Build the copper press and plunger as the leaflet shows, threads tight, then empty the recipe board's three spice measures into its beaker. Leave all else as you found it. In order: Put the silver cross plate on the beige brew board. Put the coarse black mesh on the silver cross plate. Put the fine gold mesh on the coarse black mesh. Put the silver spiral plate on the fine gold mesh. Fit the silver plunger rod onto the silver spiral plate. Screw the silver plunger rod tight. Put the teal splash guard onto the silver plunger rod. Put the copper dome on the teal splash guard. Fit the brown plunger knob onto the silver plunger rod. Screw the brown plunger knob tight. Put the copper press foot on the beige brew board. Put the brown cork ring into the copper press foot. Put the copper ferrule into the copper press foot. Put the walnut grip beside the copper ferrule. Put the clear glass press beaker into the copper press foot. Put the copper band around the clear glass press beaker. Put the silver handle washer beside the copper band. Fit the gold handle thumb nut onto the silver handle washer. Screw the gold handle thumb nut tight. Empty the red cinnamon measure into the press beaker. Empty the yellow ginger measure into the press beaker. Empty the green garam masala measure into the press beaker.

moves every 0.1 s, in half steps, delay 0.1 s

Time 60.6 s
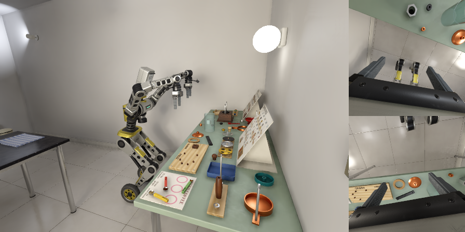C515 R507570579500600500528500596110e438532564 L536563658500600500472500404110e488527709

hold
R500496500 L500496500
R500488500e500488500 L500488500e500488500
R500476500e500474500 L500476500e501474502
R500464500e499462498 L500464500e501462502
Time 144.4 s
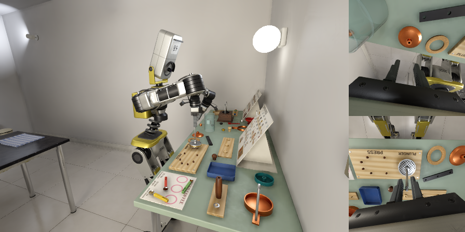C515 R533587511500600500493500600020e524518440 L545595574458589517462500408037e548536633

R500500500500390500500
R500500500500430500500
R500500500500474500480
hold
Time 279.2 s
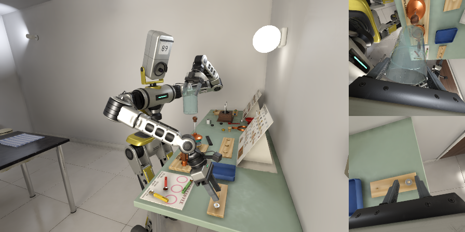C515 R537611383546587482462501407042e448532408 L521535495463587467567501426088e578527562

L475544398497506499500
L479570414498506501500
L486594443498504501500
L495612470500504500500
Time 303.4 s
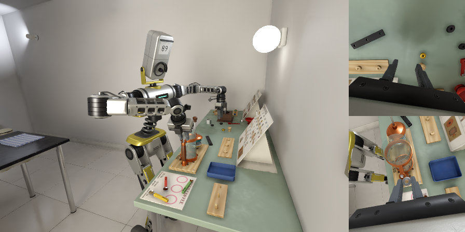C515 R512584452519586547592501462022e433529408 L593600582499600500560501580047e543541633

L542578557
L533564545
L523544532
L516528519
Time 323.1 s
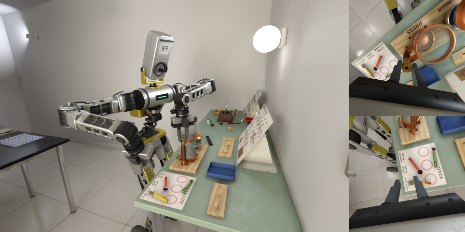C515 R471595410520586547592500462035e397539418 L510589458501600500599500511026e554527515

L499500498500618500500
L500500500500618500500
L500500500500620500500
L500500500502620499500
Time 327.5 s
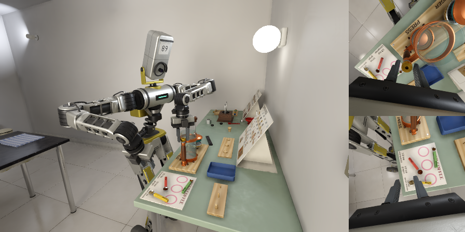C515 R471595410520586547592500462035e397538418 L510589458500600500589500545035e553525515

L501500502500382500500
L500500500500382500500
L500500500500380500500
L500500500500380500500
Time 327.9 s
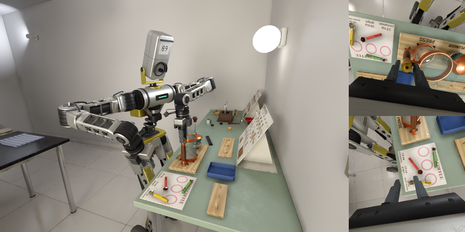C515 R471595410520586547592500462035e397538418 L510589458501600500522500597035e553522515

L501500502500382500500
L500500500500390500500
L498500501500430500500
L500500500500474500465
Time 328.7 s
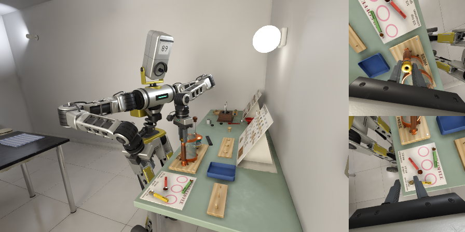C515 R471595410520586547592500462035e397538418 L510589458501600500450500587026e552519515

L500500500500548500500
L500500500500594500500
L500500500500614500500
L500500500500618500500
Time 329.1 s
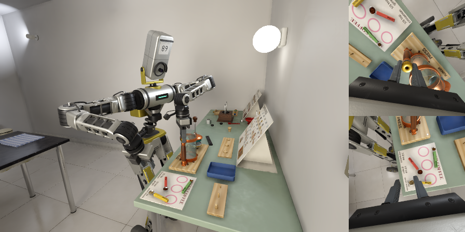C515 R471595410520586547592500462035e397538418 L510589458501600500504500600026e552522515

L500500500500618500500
L500500500502618499500
L500500500502620499500
L500500500500620500500
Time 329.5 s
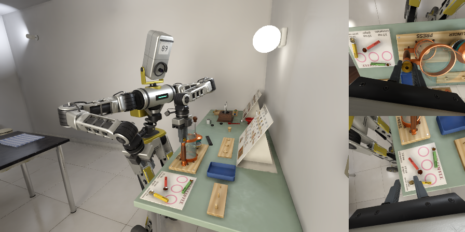C515 R471595410520586547592500462035e397538418 L510589458501600500579500561026e553525515

L500500500500618500500
L500500500500618500500
L500500500500618500500
L500500500502618499500
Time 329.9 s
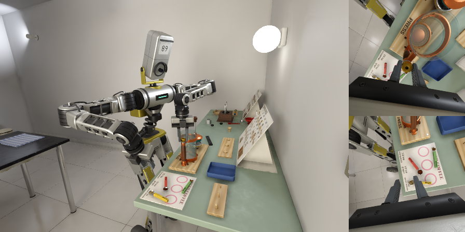C515 R471595410520586547592500462035e397538418 L510589458500600499598500479026e554528515

L500500500502620499500
L500500500500620500500
L500500500501618502500
L500500500501618502500
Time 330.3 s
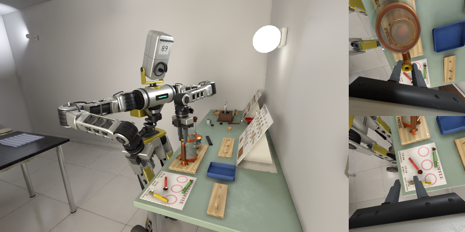C515 R471595410520586547592500462035e397538418 L510589458500600500546500411026e554530515

L500500500500618500500
L500500500500618500500
L500500500502618499500
L500500500502620499500
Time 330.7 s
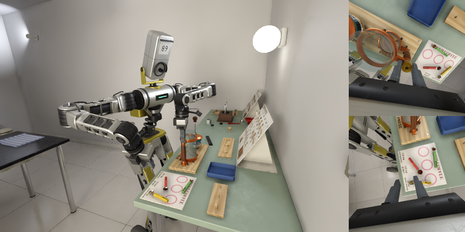C515 R471595410520586547592500462035e397538418 L510589458500600500462500408026e554532515

L500500500502620499500
L500500500502618499500
L500500500502618499500
L500500500500618500500
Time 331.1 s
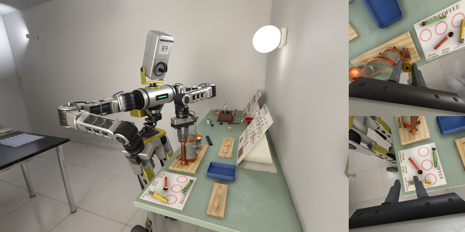C515 R471595410520586547592500462035e397538418 L510589458500600500404500471026e554533515

L500500500500620500500
L500500500502612499500
L500500500502570499500
L500500500500526500500
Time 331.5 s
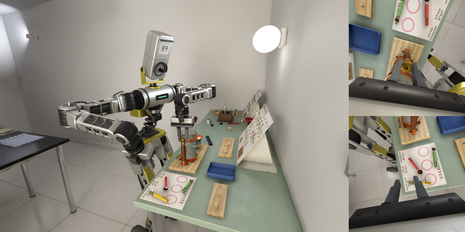C515 R471595410520586547592500462035e397538418 L510589458501600501409500542026e554534515

hold
hold
L500500500500500500510
hold
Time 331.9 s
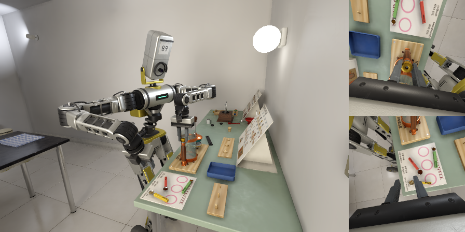C515 R471595410520586547592500462035e397538418 L510589458501600500410500544026e554534515

hold
hold
L500500500500492500500
L500500500500450500500
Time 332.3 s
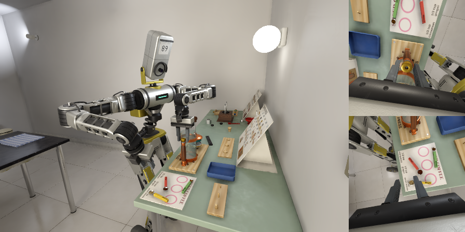C515 R471595410520586547592500462035e397538418 L510589458501600500409500542036e554534515

L500500500500406500500
L500500500500386500500
L500500500500382500500
L500500500500382500500
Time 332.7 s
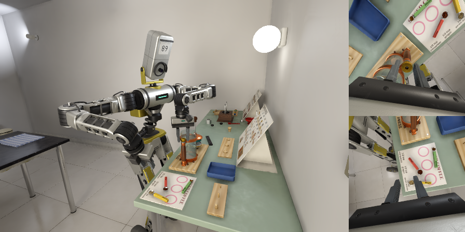C515 R471595410520586547592500462035e397538418 L510589458500600501409501458036e554533515

L500500500500382500500
L499500498500382500500
L499500498500382500500
L500500500499382498500
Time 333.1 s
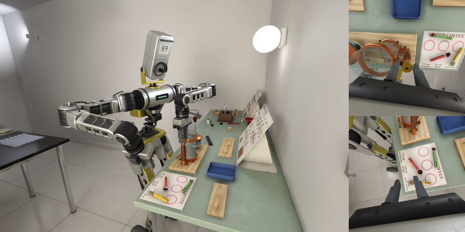C515 R471595410520586547592500462035e397538418 L510589458500600501464501407036e554532515

L500500500499380498500
L500500500498380501500
L500500500498382501500
L500500500500382500500
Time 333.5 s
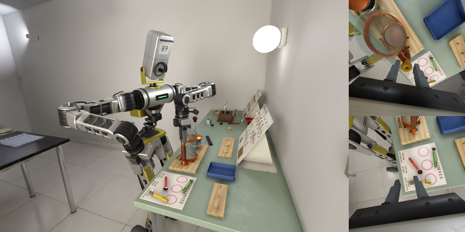C515 R471595410520586547592500462035e397538418 L510589458500600500549500413036e554531515

L500500500500382500500
L500498500500382500500e498484501
L500498500500382500500
L500500500500380500500
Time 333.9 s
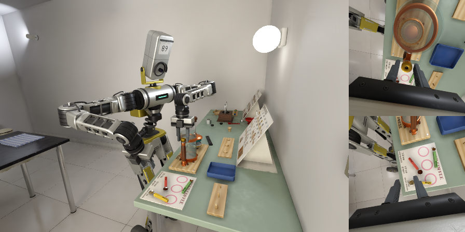C515 R471595410520586547592499462035e397538418 L510589458500600500598500481036e554528515

L502500499499380498500
L500500500499382498500
L498500501500382500500
L500500500500382500500
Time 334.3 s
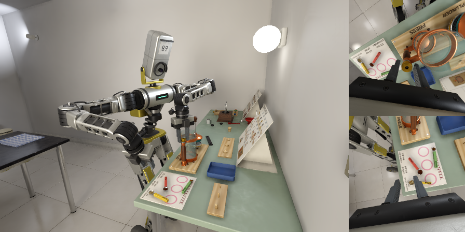C515 R471595410520586547592500462035e397538418 L510589458501600500577500564036e553526515

L502500499500382500500
L501500502500382500500
L501500502500382500500
L500500500500382500500
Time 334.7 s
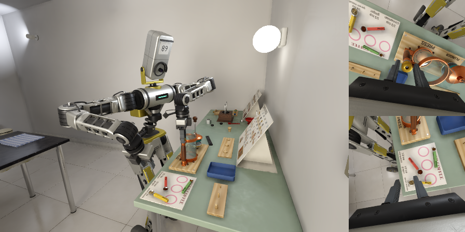C515 R471595410520586547592500462035e397538418 L511589458501600500501500600036e553523515

L498500501500388500500
L498500501500430500500
L500500500500474500464
hold
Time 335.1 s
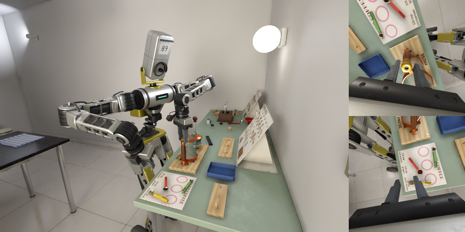C515 R471595410520586547592500462035e397538418 L510589458500600500450500586036e552521515

hold
L500500500
L500500500500508500500
L500500500500548500500
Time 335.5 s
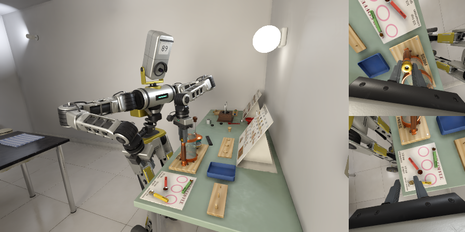C515 R471595410520586547592500462035e397538418 L510589458500600500451500587026e552521515

L500500500500594500500
L500500500500614500500
L500500500500618500500
L500500500500618500500
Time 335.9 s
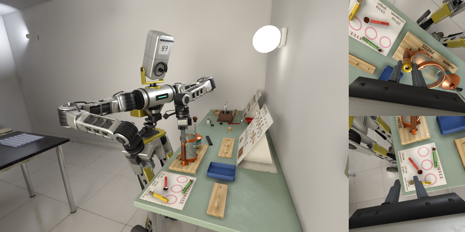C515 R471595410520586547592500462035e397538418 L510589458501600500525500597026e553524515

L500500500500618500500
L500500500500618500500
L500500500500620500500
L500500500500620500500
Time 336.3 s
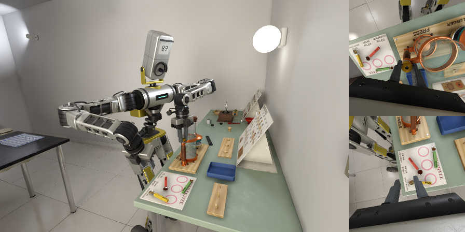C515 R471595410520586547592500462035e397538418 L510589458500600500590500543026e554527515

L500500500502618499500
L500500500502618499500
L500500500500618500500
L500500500500618500500
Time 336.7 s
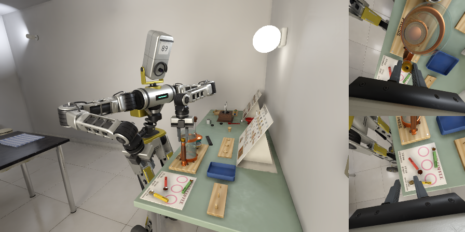C515 R471595410520586547592500462035e397538418 L510589458500600500591500458026e554529515

L500500500500620500500
L500500500500620500500
L500500500500618500500
L500500500502618499500
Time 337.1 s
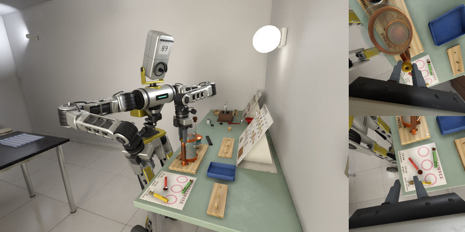C515 R471595410520586547592500462035e397538418 L510589458500600500526500403026e554531515

L500500500502618499500
L500500500503618501500
L500500500503620501500
L500500500500620500500
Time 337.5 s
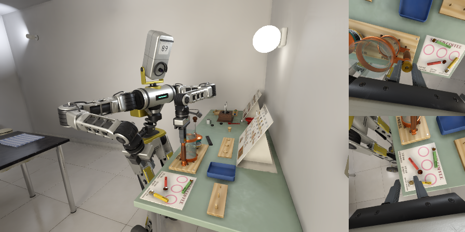C515 R471595410520586547592500462035e397538418 L510589458500600501442500418026e554533515

L500500500500618500500
L500500500500618500500
L500500500500618500500
L500500500502618499500
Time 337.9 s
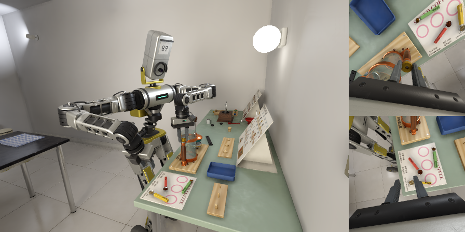C515 R471595410520586547592500462035e397538418 L510589458500600500400500492026e555534515

L500500500502612499500
L500500500500572500500
L500500500500526500500
hold
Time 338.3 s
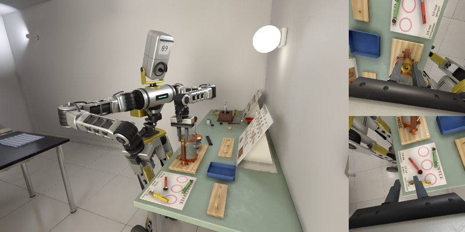C515 R471595410520586547592500462035e397538418 L510589458501600500410500544026e554534515

hold
L500500500500500500510
L500500500500500500509
hold
hold
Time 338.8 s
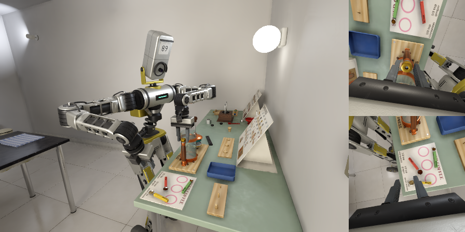C515 R471595410520586547592500462035e397538418 L510589458501600500410500544035e554534515

L500500500500474500500
L500500500500428500500
L500500500500394500500
L500500500500382500500
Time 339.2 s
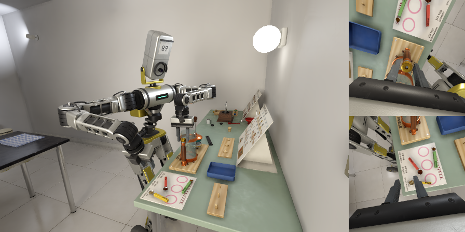C515 R471595410520586547592500462035e397538418 L510589458500600500401500511035e554534515

L500500500500380500500
L500500500500382500500
L498500501500382500500
L497500499500382500500
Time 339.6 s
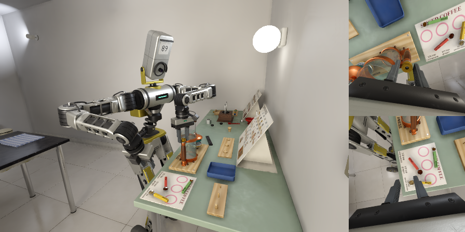C515 R471595410520586547592500462035e397538418 L510589458500600501428501431035e554533515

L499500498500382500500
L502500499500380500500
L502500499499380498500
L500500500499382498500
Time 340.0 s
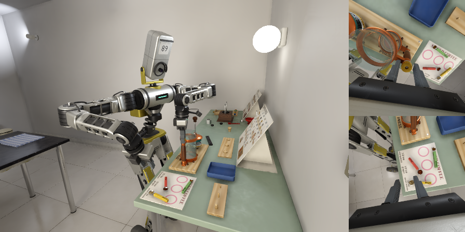C515 R471595410520586547592500462035e397538418 L510589458500600501508501400035e554532515

L498500501498382501500e501488502
L500500500498382501500
L502500499500382500500
L500500500500382500500
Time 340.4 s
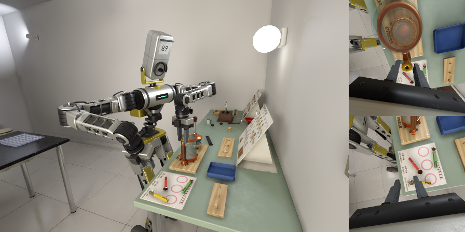C515 R471595410520586547592499462035e397538418 L510589458500600500581500442035e554530515

L500500500500382500500
L500500500500380500500
L500500500500380500500
L500500500499382498500
